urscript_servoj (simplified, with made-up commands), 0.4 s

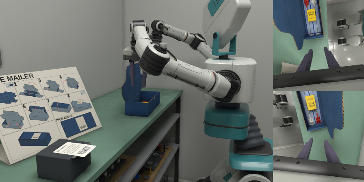R joints 129 38 -99 86 -68 106 -26, 478 -230 1064, 12 -7 -99, 95 -27 13, 44. L joints 116 41 -82 97 -65 99 -23, 435 141 1041, 8 -19 -98, -100 -8 -6, 44. Torso joints 241. Base. Camera 20 1237 1249, 35 -91 -20, -93 -36 -1
right: servoj([2.2453, 0.6662, -1.7284, 1.4989, -1.1928, 1.8414, -0.4593])
right: rq_move(168)
left: servoj([2.0284, 0.7113, -1.4353, 1.6960, -1.1274, 1.7328, -0.4070])
left: rq_move(168)
set_torso([0.241])
set_base([0.000, 0.000, 0.0000])

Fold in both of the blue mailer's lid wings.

right: servoj([2.2165, 0.3609, -1.9260, 1.0498, -1.2001, 1.8691, -1.0454])
left: servoj([1.9078, 0.6974, -1.4000, 1.3471, -1.1059, 1.6642, -0.7148])
set_base([0.000, 0.000, 0.0002])
